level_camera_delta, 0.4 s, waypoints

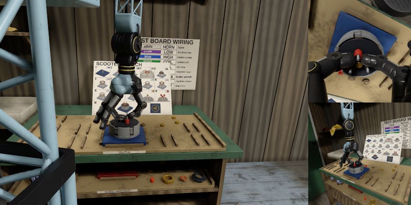R -94 306 818, 0 100 0, -88 0 -48, 9, tips 0 -20 158, 30 100 173, 0 12 160, -30 106 171. Camera 405, 1 28 96, 100 -4 0

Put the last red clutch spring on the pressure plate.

R499480516500512500514t500493500i500514491m500510500r500512491
